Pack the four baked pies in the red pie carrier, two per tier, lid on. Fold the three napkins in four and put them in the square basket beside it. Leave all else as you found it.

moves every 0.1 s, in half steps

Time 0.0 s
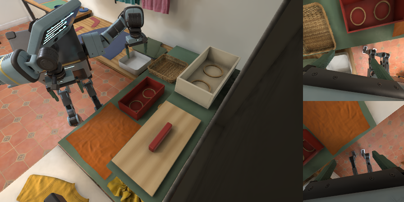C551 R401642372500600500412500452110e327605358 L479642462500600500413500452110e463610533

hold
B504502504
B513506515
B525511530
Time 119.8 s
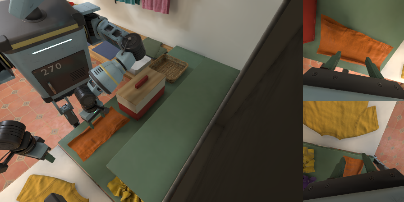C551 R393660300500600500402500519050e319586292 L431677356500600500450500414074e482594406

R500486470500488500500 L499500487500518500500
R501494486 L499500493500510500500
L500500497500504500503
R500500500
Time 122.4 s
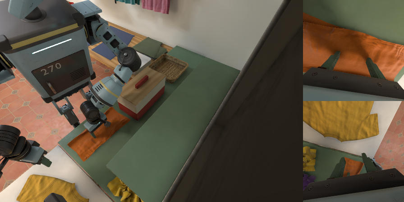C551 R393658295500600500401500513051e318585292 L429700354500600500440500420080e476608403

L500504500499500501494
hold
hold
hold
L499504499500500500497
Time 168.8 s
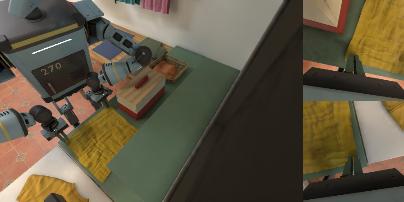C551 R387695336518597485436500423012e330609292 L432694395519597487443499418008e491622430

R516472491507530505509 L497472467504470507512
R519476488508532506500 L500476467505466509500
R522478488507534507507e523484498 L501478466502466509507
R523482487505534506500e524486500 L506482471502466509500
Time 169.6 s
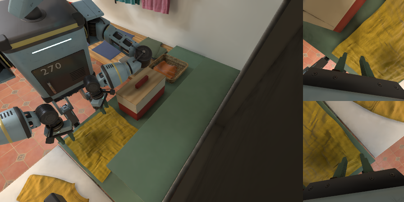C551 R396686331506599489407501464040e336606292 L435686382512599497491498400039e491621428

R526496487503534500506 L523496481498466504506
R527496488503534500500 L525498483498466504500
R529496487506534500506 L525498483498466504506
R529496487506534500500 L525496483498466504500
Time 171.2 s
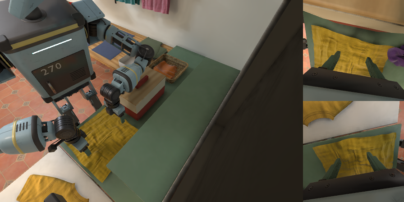C551 R419683320500600499419500559079e349609294 L455683367500600500579500439078e492623434

R501502499500502500500 L501500499
R500500500
hold
hold
Le506474492
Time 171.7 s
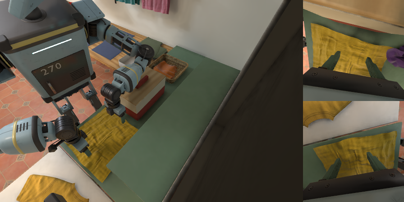C551 R420683319500600500420500560079e350609294 L455683367500600499580500440078e493623435

Le512450486
Le512442484
L497500500e509444481
Le507444480
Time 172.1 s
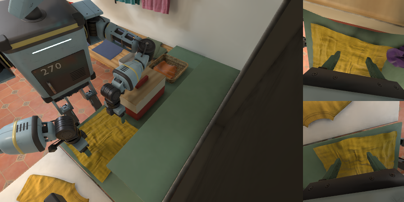C551 R420683319500600500420500560079e350609294 L455683367500600499580500440078e495612431

Le504442480
Le500442479
Le497450481
L500500500
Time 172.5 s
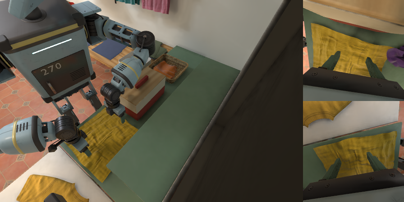C551 R420683319500600499420500560079e349609294 L455683367500600499580500440078e495600427

hold
hold
hold
R500502500 L500502500
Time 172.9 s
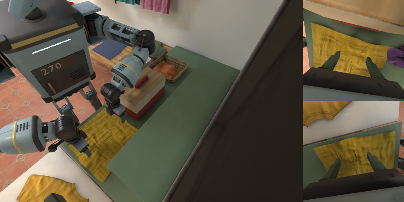C551 R420683319500600499420500560079e349609294 L455683367500600499580500440078e495599427

R500510500 L500510500
R499522501 L500522500
R499536501 L500534500
R499546501 L500544500501500499500e492520488
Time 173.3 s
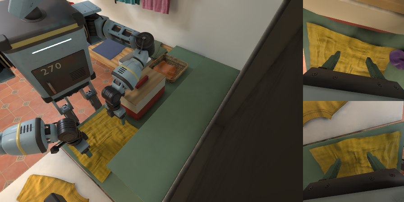C551 R419689320500600500420500560079e350611295 L455689367500600500580500440078e494602426

R499550501501502499500 L499550501e492522488
R499546501 L500546500
R499536501 L499536501
R499524501 L500524500500500500500
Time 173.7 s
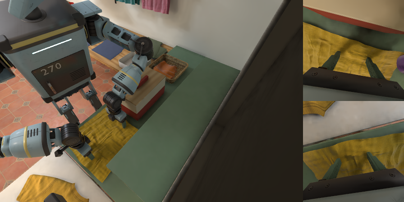C551 R419698320500600500420500560079e350616296 L455697367500600500580500440078e493607424

R500518500 L500518500
R500514500 L500514500
R500510500 L500510500
R500508500 L500508500
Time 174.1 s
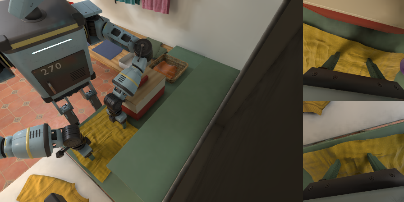C551 R419701320500600500420500560079e351618297 L455700367500600500580500440078e492609424

R500504500 L500504500
hold
hold
R500502500500500500493 L500502500500500500494
hold
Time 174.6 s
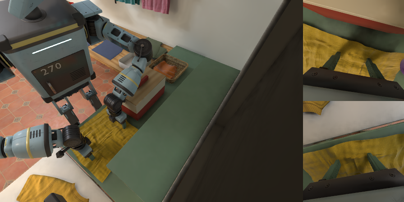C551 R419701320500600500420500560073e351618297 L455700367500600500580500440072e492609424

hold
R500502500500500500503
R500502500500500500497 L500502500500500500496
hold
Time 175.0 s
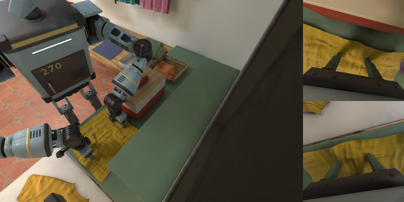C551 R419701320500600500420500560069e351618297 L455700367500600500580500440068e492609424

hold
hold
R501502499500500500496 L500502500500500500497
hold
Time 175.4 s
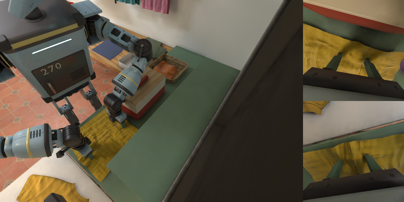C551 R419701320500600500420500560065e351618297 L455700367501600500580500440065e492609424

hold
hold
R500502500500500500496 L501502501500500500494
hold
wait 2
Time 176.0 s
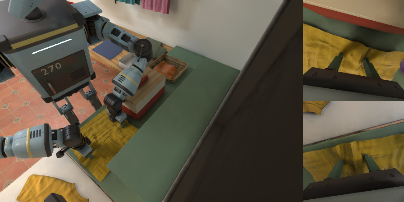C551 R419701320500600500420500560061e351618297 L455700367500600500580500440059e492609424

R500502500500500500495 L500502500500500500497
hold
hold
hold
R500502500500500500497 L500502500500500500495
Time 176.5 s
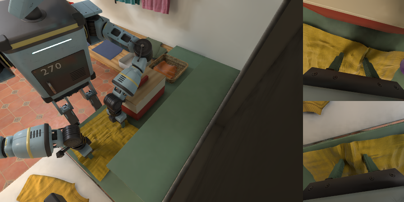C551 R419701320500600500420500560053e351618297 L455700367500600500580500440052e492609424

hold
hold
hold
R500502500500500500495 L501502501500500500497
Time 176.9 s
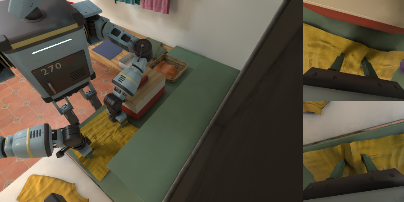C551 R419701320500600500420500560053e351618297 L455700367500600500580500440052e492609424

hold
hold
hold
R500502500500500500496 L500502500501500501495
hold
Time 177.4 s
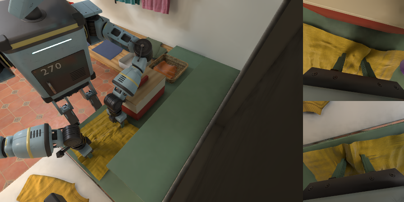C551 R419701320500600500420500560044e351618297 L455700367500600500580500440044e492609424

L500502500500500500500
hold
hold
R501502499500500500496 L500502500500500500496
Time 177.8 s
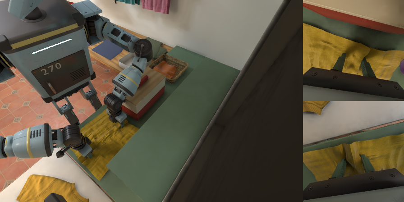C551 R419701320500600500420500560040e351618297 L455700367500600500580500440040e492609424

hold
hold
R499502499500500500495 L499502501500500500496
hold
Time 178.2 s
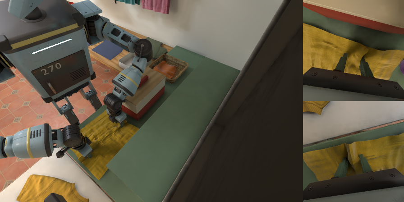C551 R419701320500600500420500560035e351618297 L455700367500600500580500440036e492609424

hold
hold
R500502500500500500497 L501502501501500501496
hold
hold
